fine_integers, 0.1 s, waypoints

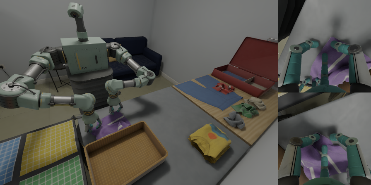R 436 -104 820, -1 -1 -100, -67 74 0, 30, tips 0 -23 146, 20 11 146, -20 11 146. L 359 75 819, 0 0 -100, 36 93 0, 36, tips 0 26 147, 22 -13 146, -23 -13 147. Base. Camera 959 -130 1492, -65 45 -61, 52 85 8
43584,-10395,81961,11308,-29222,58,3029,0,-2324,14648,1984,1149,14632,-2031,1134,14647,35906,7462,81948,-5671,-30882,-47,3590,0,2621,14687,2218,-1284,14618,-2267,-1276,14665,0,0,0

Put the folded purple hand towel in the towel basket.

43584,-10395,81561,11360,-29318,-38,3040,0,-2318,14657,1982,1127,14629,-1995,1222,14693,35906,7462,81548,-5672,-30885,-46,3633,0,2683,14644,2225,-1280,14629,-2319,-1345,14678,-19,-27,-2
